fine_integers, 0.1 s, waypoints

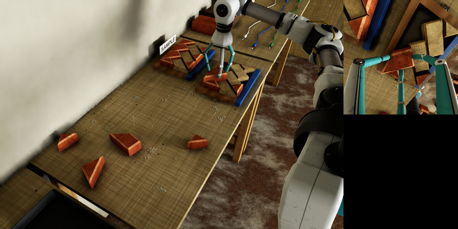R 546 -516 72, -1 1 -100, -100 -10 1, 60, tips 0 -42 200, 38 23 200, -19 13 201. Base. Camera 110 427 774, 43 -59 -69, -81 -59 0
54632,-51555,7173,23258,-21076,-231,5971,0,-4187,19993,3757,2349,20046,-1882,1250,20125,0,0,0

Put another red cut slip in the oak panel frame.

54686,-51600,6224,23335,-21154,-50,4541,0,-2315,19699,2023,1125,19730,-191,-8,19501,-3,16,0
